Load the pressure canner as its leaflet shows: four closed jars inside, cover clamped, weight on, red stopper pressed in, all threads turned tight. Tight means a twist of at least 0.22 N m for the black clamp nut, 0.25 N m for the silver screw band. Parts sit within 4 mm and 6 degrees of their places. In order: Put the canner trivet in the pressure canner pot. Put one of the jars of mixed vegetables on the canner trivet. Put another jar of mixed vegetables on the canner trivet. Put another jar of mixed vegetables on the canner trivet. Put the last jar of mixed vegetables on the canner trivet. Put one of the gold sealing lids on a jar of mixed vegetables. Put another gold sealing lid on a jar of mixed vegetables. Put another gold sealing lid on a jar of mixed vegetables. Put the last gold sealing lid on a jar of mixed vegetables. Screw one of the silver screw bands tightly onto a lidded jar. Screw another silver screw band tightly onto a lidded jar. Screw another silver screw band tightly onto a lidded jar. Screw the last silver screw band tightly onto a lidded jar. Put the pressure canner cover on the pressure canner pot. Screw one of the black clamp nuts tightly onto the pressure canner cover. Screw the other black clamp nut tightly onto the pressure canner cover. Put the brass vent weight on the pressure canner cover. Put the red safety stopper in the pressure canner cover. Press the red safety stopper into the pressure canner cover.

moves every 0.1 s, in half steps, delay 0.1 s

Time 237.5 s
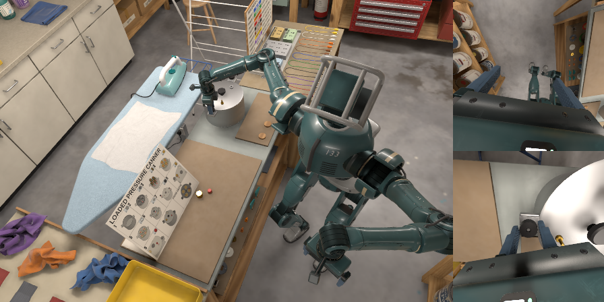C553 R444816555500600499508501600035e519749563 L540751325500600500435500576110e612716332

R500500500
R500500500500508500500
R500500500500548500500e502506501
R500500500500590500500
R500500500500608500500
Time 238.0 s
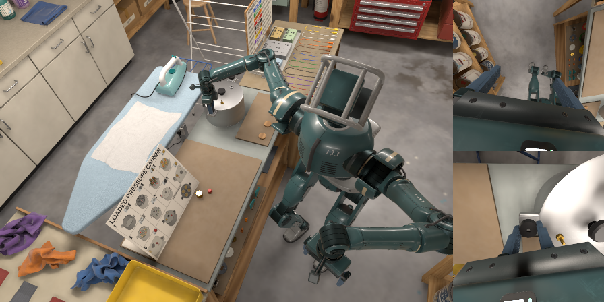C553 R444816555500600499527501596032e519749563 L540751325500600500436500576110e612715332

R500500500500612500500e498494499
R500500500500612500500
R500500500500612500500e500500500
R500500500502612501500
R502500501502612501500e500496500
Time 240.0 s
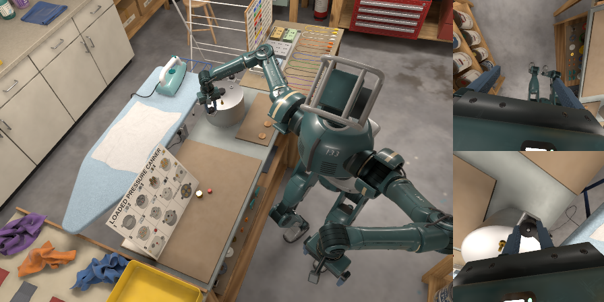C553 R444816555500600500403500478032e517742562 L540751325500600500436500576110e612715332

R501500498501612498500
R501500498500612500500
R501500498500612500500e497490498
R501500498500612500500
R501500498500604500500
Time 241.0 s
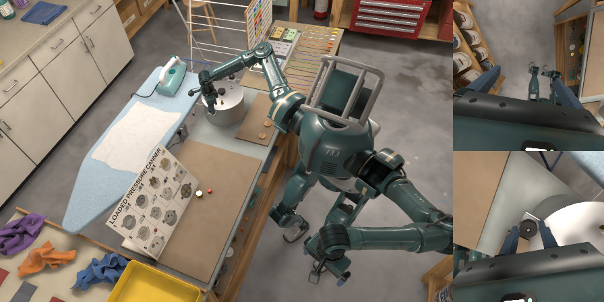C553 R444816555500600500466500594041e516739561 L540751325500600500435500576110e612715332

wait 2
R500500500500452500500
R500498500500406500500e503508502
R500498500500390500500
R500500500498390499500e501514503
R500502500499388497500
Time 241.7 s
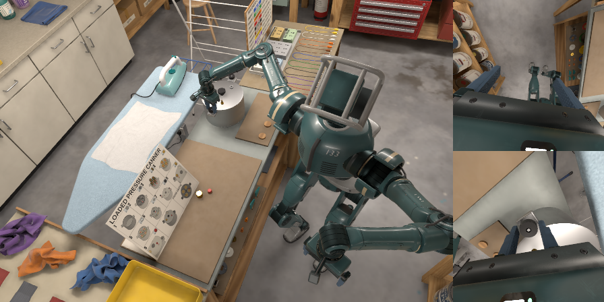C553 R444816555500600500422500562041e517740562 L540751325500600500435500576110e612716332

R500500500500386500500
R500500500500388500500e508508503
R500500500500388500500
R498500499500388500500e503510502
R500500500500388500500
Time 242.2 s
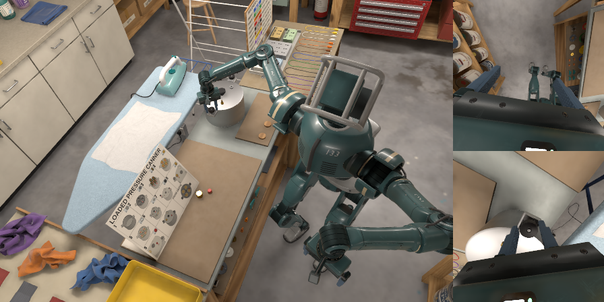C553 R444816555500600500407500463041e517742562 L540751325500600500435500576110e612716332

R500500500498388499500e503510502
R500500500498388499500
R500500500500388500500
R500500500500388500500e502508501
R500500500500388500500
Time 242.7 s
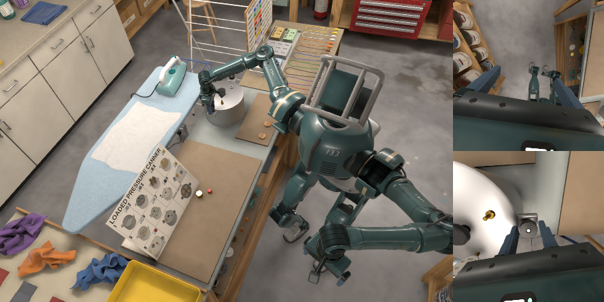C553 R444816555500600500486500401041e518744562 L540751325500600500435500576110e612715332

R500500500500388500500
R500500500498388499500e502506501
R500500500498388499500
R499500502500388500500e502508501
R500500500500388500500
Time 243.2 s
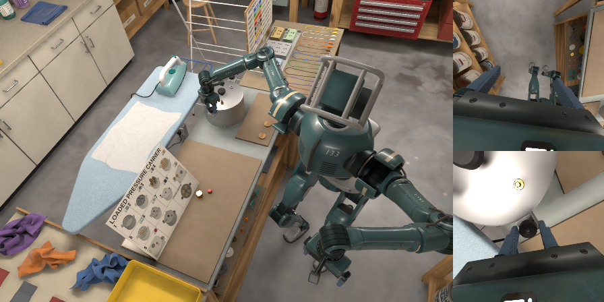C553 R444816555500600500579500439041e518746563 L540751325500600500435500576110e612716332

R501500498498388499500e502508501
R500500500498388499500
R500500500500388500500e502506501
R500500500500388500500
R500500500500388500500e502508501
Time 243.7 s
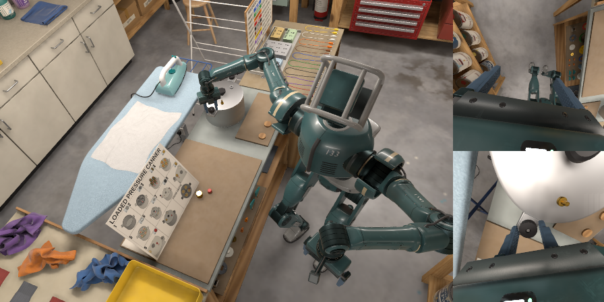C553 R444816555500600500592500539041e518747563 L540751325500600500436500576110e612716332

R500500500500388500500
R500500500500386500500
R500500500500394500484e502508501
R500500500500434500500
hold
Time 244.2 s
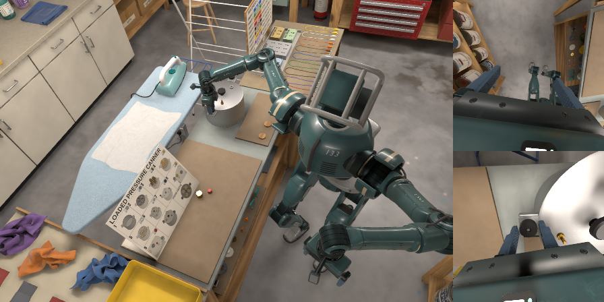C553 R444816555500600500522500597041e519749563 L540751325500600500435500576110e612716332

hold
R500500500500508500500
R500500500500546500500
R500500500500588500500
R500500500500608500500e500498500
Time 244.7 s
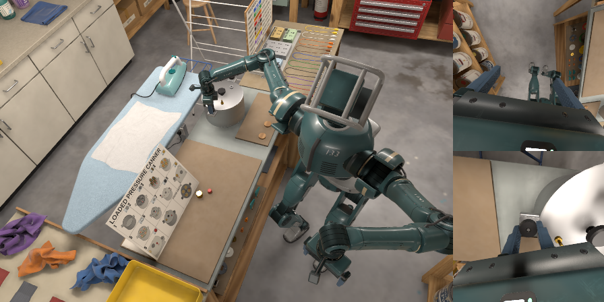C553 R444816555500600500518500598033e519749563 L540751325500600500435500576110e612716332

R500500500500612500500
R500500500500614500500
R500500500500614500500e498494499
R500500500500612500500
R502500501500612500500e500500500
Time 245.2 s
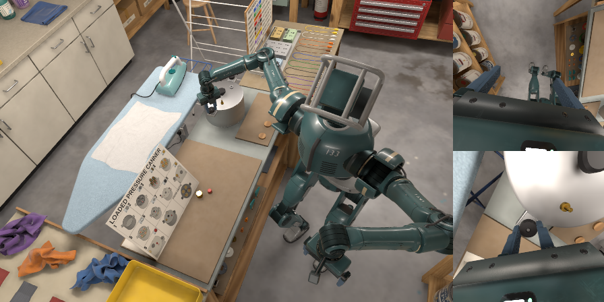C553 R444816555500600500594500534033e518747563 L540751325500600500435500576110e612716332

R502500501500612500500
R502500501500612500500
R502500501500612500500e500498500
R502500501500612500500
R502500501502612501500
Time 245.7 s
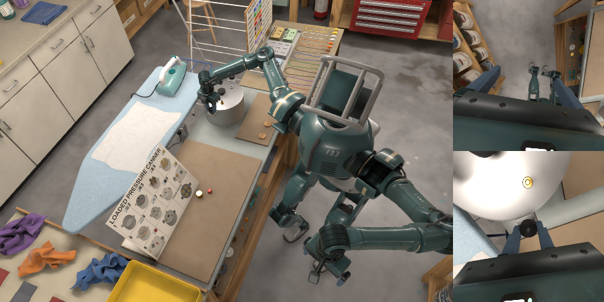C553 R444816555500600499577500436033e518746563 L540751325500600500436500576110e612715332

R502500501503612499500e498494499
R502500501500612500500
R502500501502614501500e498494499
R502500501501612498500
R503500499501612498500e498494499
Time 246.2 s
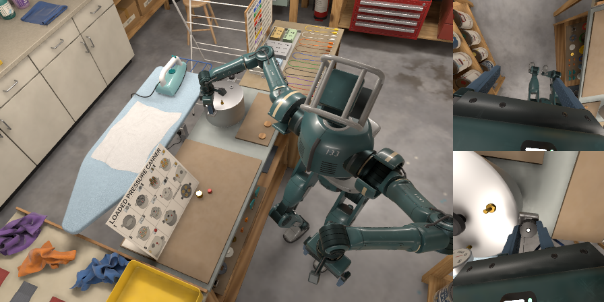C553 R444816555500600499482499402033e518744562 L540751325500600500435500576110e612715332

R503500499501612498500
R503500499501612498500e498494499
R503500499501612498500
R503500499501612498500e497492498
R503500499501612498500
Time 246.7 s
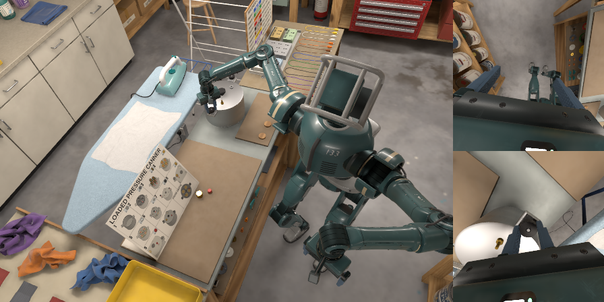C553 R444816555500600499406500467033e517742562 L540751325500600500436500576110e612715332

R501500498501612498500e497494498
R501500498501612498500
R501500498501612498500e497492498
R501500498501614498500
R500500500500606500500
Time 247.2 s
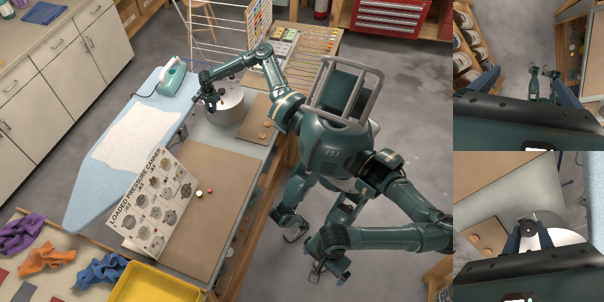C553 R444816555500600500424500566033e517740562 L540751325500600500435500576110e612716332

R500500500500566500500e500500500
R500500500500524500510
R500500500500504500508
hold
hold
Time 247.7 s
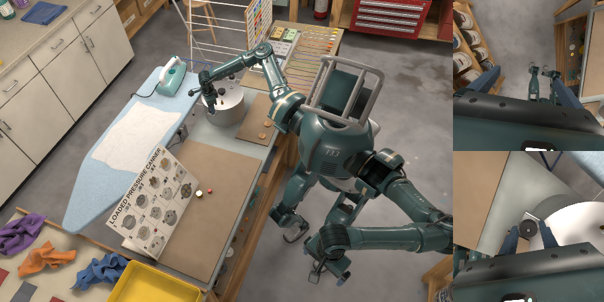C553 R444816555500600500466500594042e516739561 L540751325500600500435500576110e612716332

hold
hold
R500500500500452500500
R500500500500406500500
R500500500500390500500e501512503
R500500500498388499500
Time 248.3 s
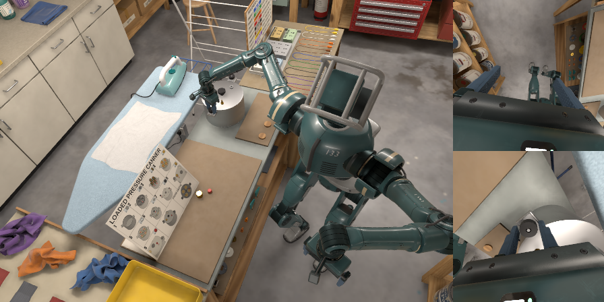C553 R444816555500600500429500570041e516739561 L540751325500600500435500576110e612716332

R500500500498388499500
R500500500500388500500e503510502
R500500500500388500500
R500500500500388500500
R500500500500386500500e503510502
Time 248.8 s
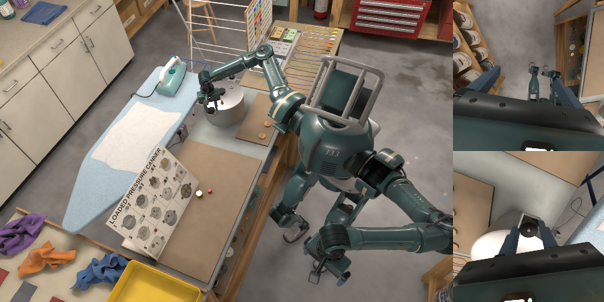C553 R444816555500600500404500473041e517742562 L540751325500600500435500576110e612716332

R500500500500388500500
R500500500500388500500
R500500500500388500500e502506501
R500500500498388499500
R500500500498388499500e503512502
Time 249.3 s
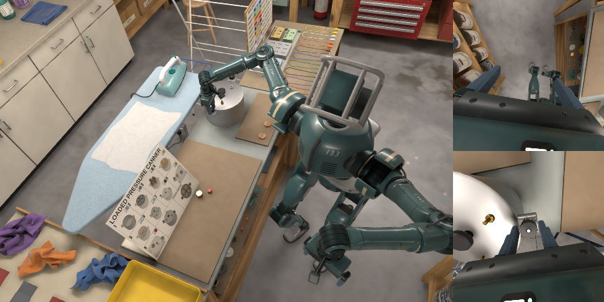C553 R444816555500600500476500403041e518744562 L540751325500600500435500576110e612716332

R500500500500388500500
R500500500500388500500
R500500500500388500500e502508501
R498500499498388499500
R500500500498388499500
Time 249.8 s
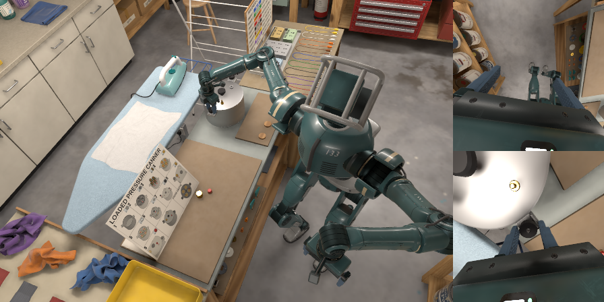C553 R444816555500600500573500431041e518746563 L540751325500600500435500576110e612716332

R500500500500388500500e502506501
R500500500500388500500
R500500500498388499500e502508501
R500500500498388499500
R500500500500388500500e502508501
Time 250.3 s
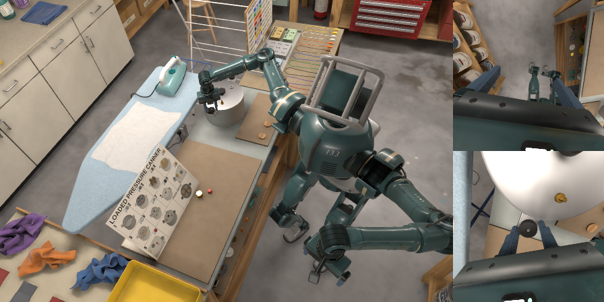C553 R444816555500600499596500529041e518747563 L540751325500600500436500576110e612715332

R500500500500388500500
R500500500500388500500
R500500500500388500500e502506501
R500500500500394500484
R500502500498434499500
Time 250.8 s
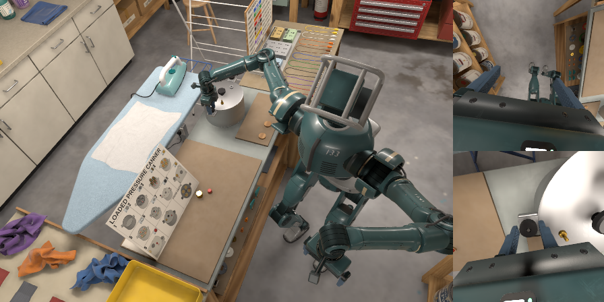C553 R444816555500600500523500597041e519749563 L540751325500600500436500576110e612715332

hold
R500500500
R500500500500508500500
R500500500500546500500
R500500500500588500500e500500500
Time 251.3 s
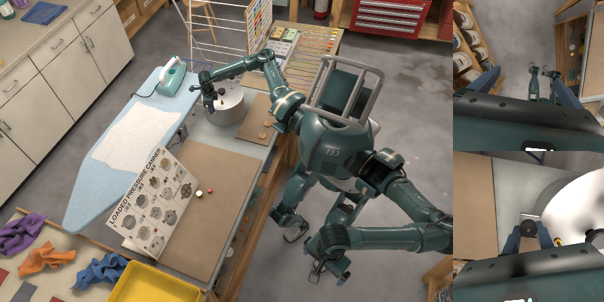C553 R444816555500600499510501600033e518749563 L540751325500600500435500576110e612715332

R500500500500608500500
R500500500502612501500e500500500
R500500500502612501500
R500500500500612500500
R500500500500612500500e500498500
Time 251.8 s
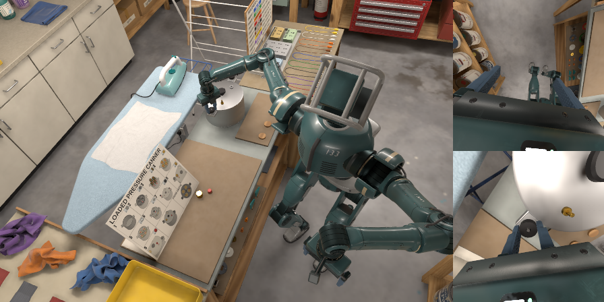C553 R444816555500600499589501545033e518748563 L540751325500600500435500576110e612715332

R500500500500612500500
R502500501500612500500
R502500501501614498500e498494499
R502500501501614498500
R502500501500612500500e500500500
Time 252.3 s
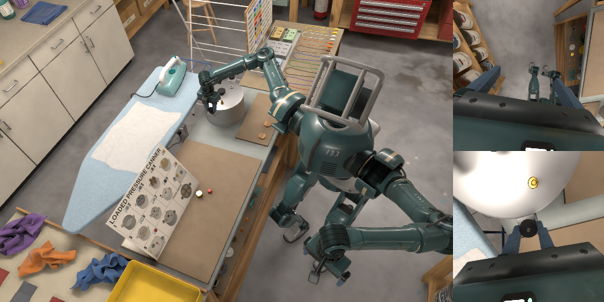C553 R444816555500600499583500444033e518746563 L540751325500600500435500576110e612715332

R502500501501612498500
R502500501501612498500
R502500501501612498500e498494499
R502500501501612498500
R502500501501614498500e498496499
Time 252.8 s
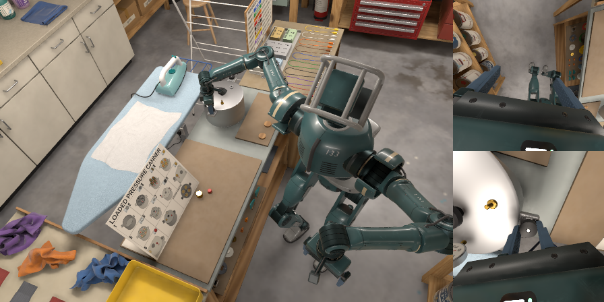C553 R444816555500600499504499400033e518745562 L540751325500600500435500576110e612716332

R503500499501612498500
R503500499501612498500
R503500499501612498500e498494499
R503500499501612498500
R503500499501612498500
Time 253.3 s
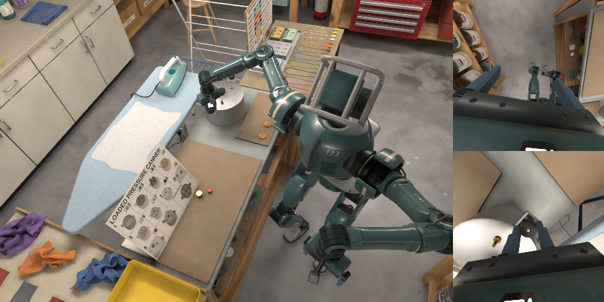C553 R444816555500600499410499457033e517743562 L540751325500600500436500576110e612716332

R501500498501612498500e498494499
R501500498501612498500
R501500498501612498500
R500500500501612498500e497492498
R500500500501612498500
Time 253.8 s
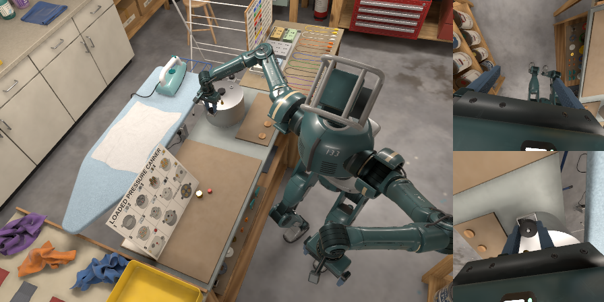C553 R444816555500600500418500557033e517740562 L540751325500600500435500576110e612715332

R500500500500604500500
R500500500500566500500e498496499
R500500500500524500510
R500500500500504500508
hold
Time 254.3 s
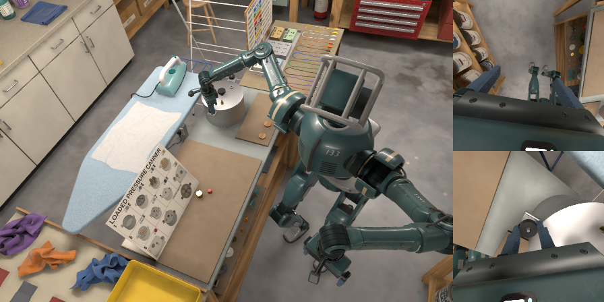C553 R444816555500600500466500594039e516739561 L540751325500600500435500576110e612715332

hold
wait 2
R500500500500452500500
R500500500500404500500e503510502
R500500500500386500500
R500500500498384499500
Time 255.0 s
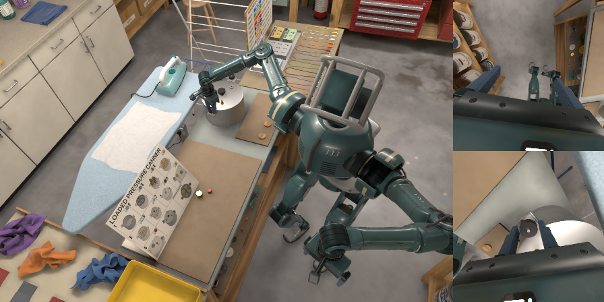C553 R444816555500600500428500569041e516740562 L540751325500600500435500576110e612716332

R500498500500384500500e499508502
R500500500500384500500
R500500500500386500500e505514503
R500500500500384500500
R500500500500384500500
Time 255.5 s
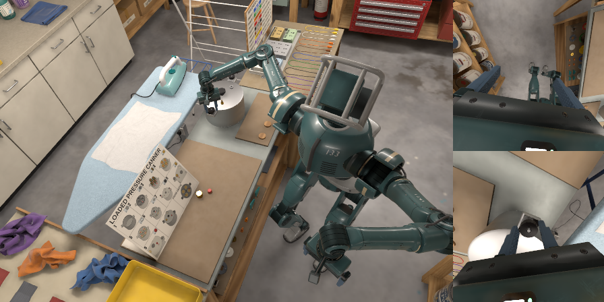C553 R444816555500600500405500468041e517742562 L540751325500600500435500576110e612715332

R500500500500392500484e502506501
R500500500500434500500
R500500500500476500500
hold
R500500500500506500500
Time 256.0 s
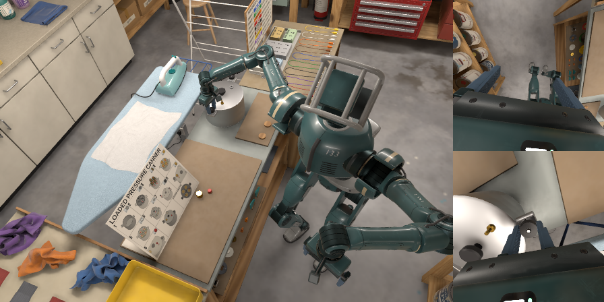C553 R444816555500600500442500418033e518744562 L540751325500600500435500576110e612716332

R500500500500538500500
R500500500500572500500e500500500
R500500500500588500500
R500500500500592500500
R502500501500592500500e498494499
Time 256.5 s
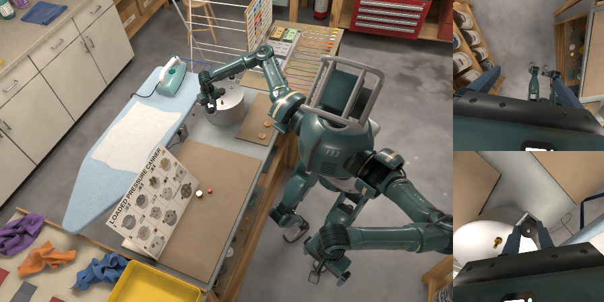C553 R444816555500600500413500451033e517743562 L540751325500600500435500576110e612716332

R502500501500590500500
R502500501500592500500
R502500501500590500500e498496499
R502500501500576500500
R502500501500562500500
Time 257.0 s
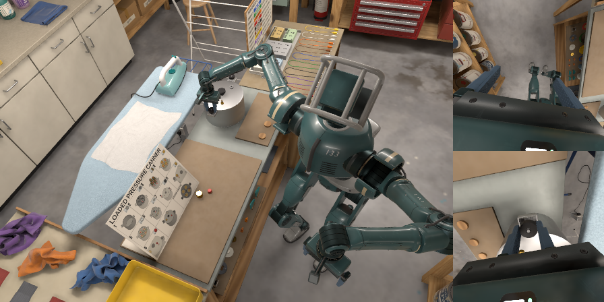C553 R444816555500600499409500541033e517741562 L540751325500600500435500576110e612716332

R502500501500550500500
R502500501500544500500
R502500501500538500500e502502501
R502500501500534500500
R502500501500528500500
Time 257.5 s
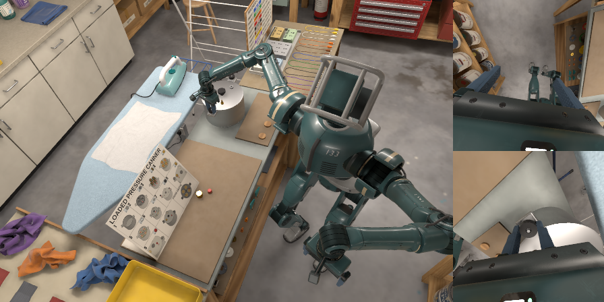C553 R444816555500600499434501575033e516740562 L540751325500600500436500576110e612715332

R502500501501522498500
hold
R500500500500506500500
hold
hold
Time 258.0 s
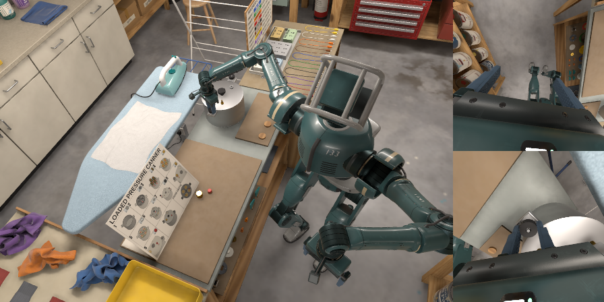C553 R444816555500600499443501582033e516740561 L540751325500600500436500576110e612715332

R500500500500502500511
hold
hold
hold
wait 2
R501478498500470500500
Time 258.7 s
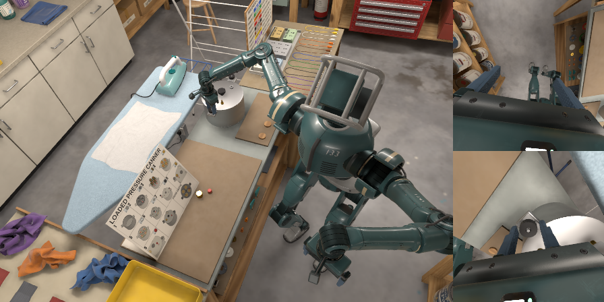C553 R444816555500600499444501583044e516740561 L540751325500600500435500576110e612715332

R499456494500440500506
R498452485500418500500e506502501
R495460471500406500500e499510502
R490480451500400500500e488510500
R489500434500398500500e476510497
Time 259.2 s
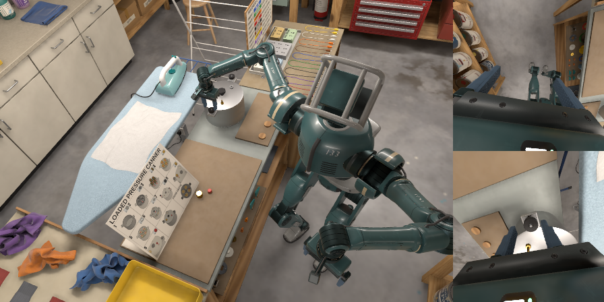C553 R444807551500600499408500540050e518740562 L540751325500600500435500576110e612715332

R488512424500398500500e470512495
R487518419500398500500e462516493
R485520418498398499500
R485520418498398499500
R487520419500398500500
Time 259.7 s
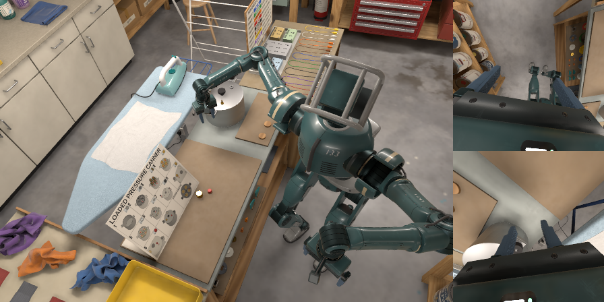C553 R440810531500600500415500447050e509743560 L540751325500600500435500576110e612716332

R488520417499398502500
R486520416497396501500e447520479
R485520418500398500500e447526479
R487520419500398500500e446524473
R487520419500398500500e443520467
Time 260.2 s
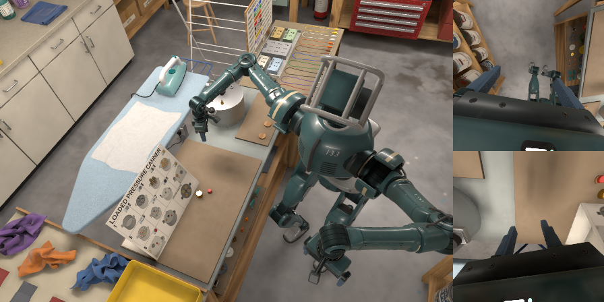C553 R437815508500600500496500400050e495748555 L540751325500600500436500576110e612715332

R487522419500398500500
R485518418498398499500
R485520418498398499500
R484520419499398502500
R487520419499398502500
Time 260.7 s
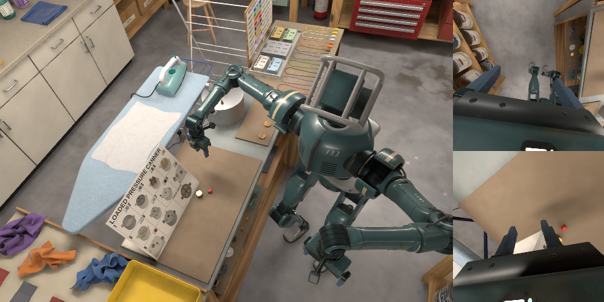C553 R433821486501600500580499440050e480754544 L540751325500600500435500576110e612716332

R487520419500398500500
R485520418500398500500e453522440
R485520418500398500500
R487518419499398502500
R488522422500400500500
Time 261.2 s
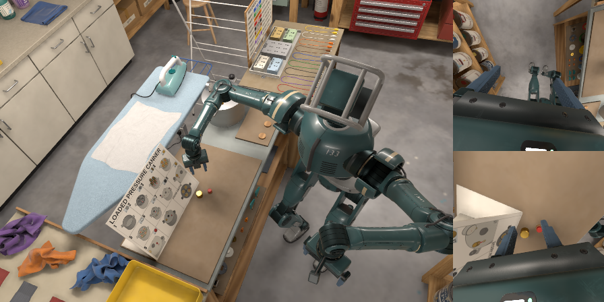C553 R430826463501600500595499531050e466761528 L540751325500600500436500576110e612715332

R488536432500412500500
R490550444500430500500
R493548470499460502500
R499536490
R500520500
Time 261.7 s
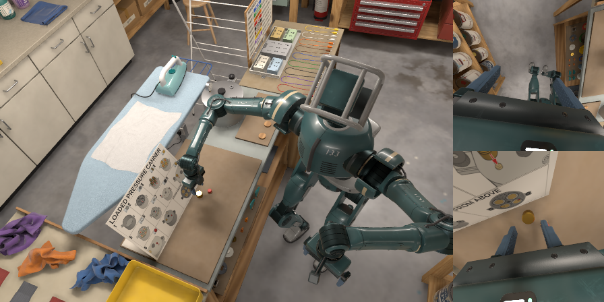C553 R427837447500600500552500586050e460768513 L540751324500600500435500576110e612715332

R500506500500500500500
hold
hold
hold
hold
R499514502
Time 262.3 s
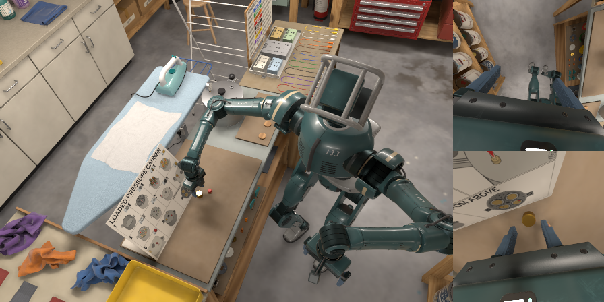C553 R427839447500600500551500586050e460769513 L540751325500600500435500576110e612715332

R500530504
R500542504
R499544502
R500536500
R500524500
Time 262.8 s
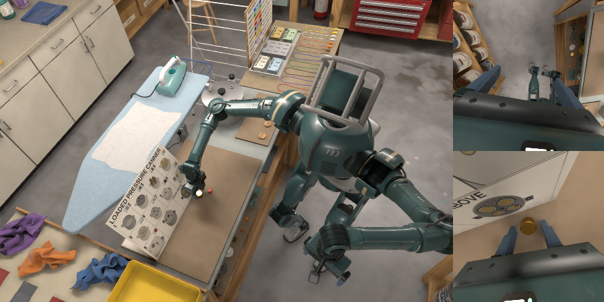C553 R427848447500600500551500586050e460771512 L540751325500600500435500576110e612715332

R500512500
hold
hold
R500500500498500499475
hold
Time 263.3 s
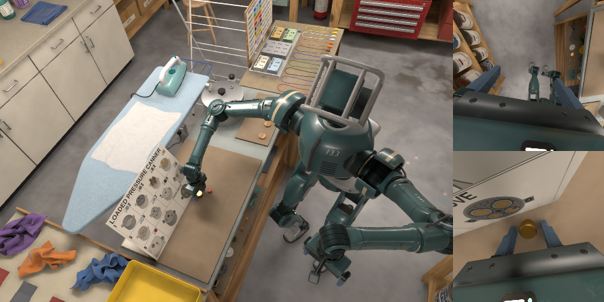C553 R427850447500600500551500586050e460773511 L540751325500600500435500576110e612715332

R500500500500500500500
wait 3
R500500500
hold
hold
R500476500e496484502
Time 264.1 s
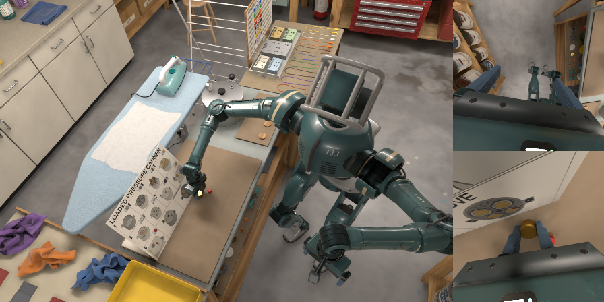C553 R427850447500600499551500586032e460773511 L540751325500600500435500576110e612715332

R501450506
R507434530500504500500
R517436560500508500500
R522448582500510500500
R526460591501512498500
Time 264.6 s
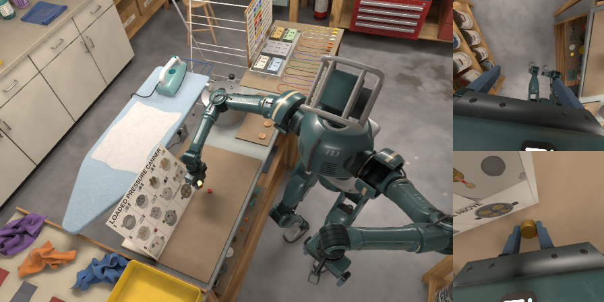C553 R429837456500600499554501584032e462766520 L540751325500600500435500576110e612716332

R526468594501512498500
R525468596500512500500
R525466596500512500500
R525466596501512498500
R526468594501512498500
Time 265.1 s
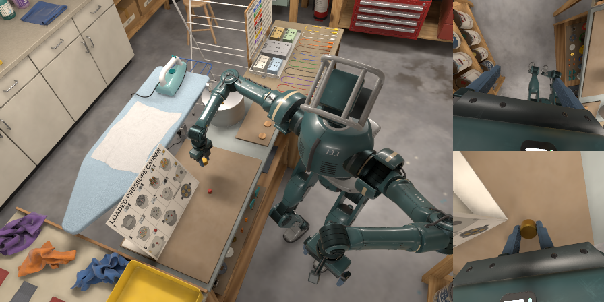C553 R436828482500600499563501577032e477756541 L540751325500600500435500576110e612716332

R526468594500512500500
R526468594500512500500
R525468596501512498500e574470539
R525466596501512498500e580480538
R526466594500512500500e578480530
